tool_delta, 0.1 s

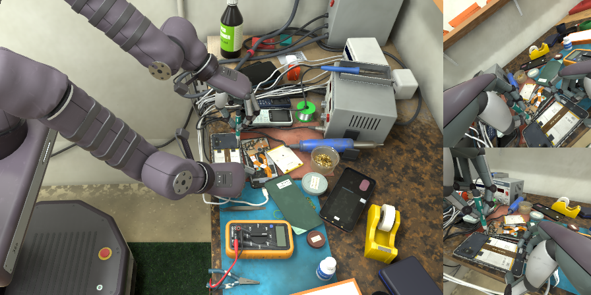R 14 755 523, -1 87 50, 100 -1 4, 36, tips 15 6 129, 15 78 130, 7 35 80, -9 32 70, -22 32 63. L 41 670 618, 13 99 -8, -98 14 14, 3, tips 14 -33 139, 24 -49 140, 7 -54 141, -9 -29 61, -22 -33 54. Camera 1549, 1 78 63, 100 -1 0

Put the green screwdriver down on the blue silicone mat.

R499499502501500501501t499500501i500501500m500500500r500500500l500500500 L502501502501497487497t502493498i499503499m499506497r500500500l500500500
